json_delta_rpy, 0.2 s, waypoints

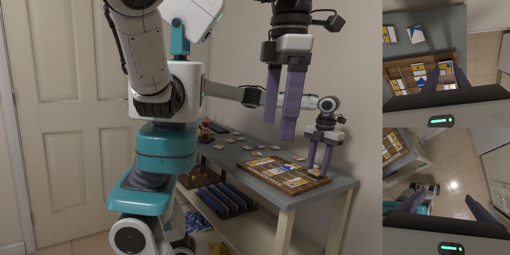R 312 -311 318, 0 0 -100, 0 -100 0, 128. L 608 118 47, 0 0 -100, 59 -81 0, 44. Base. Camera 177 -799 433, -8 96 -26, 100 9 4

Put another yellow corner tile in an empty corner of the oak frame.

{"left": {"position": {"x": 1.0, "y": 1.0, "z": -11.0}, "grip": 0.30}}
